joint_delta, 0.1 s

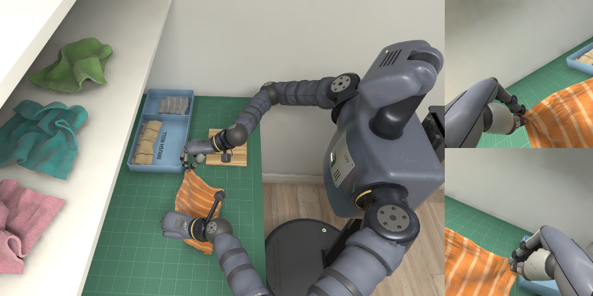R joints 49 38 -63 117 9 -74 80, 579 -98 925, 36 19 -91, 93 -12 34, 0, tips 15 41 125, 24 47 124, 7 51 126, -10 43 56, -22 42 51. L joints 79 48 -98 110 20 -43 90, 602 115 919, 29 -29 -91, -93 12 -34, 0, tips 13 -39 125, 24 -45 124, 7 -49 125, -10 -43 56, -22 -42 51. Torso joints 680. Base. Camera 425 547 1840, 3 -63 -78, -100 -5 0

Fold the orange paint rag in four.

R499495502473495524496500t501517494i498494497m499491495r499500500l501499501 L495486503471499514496500t504482494i498504498m499506497r500500500l500500500 B500500500
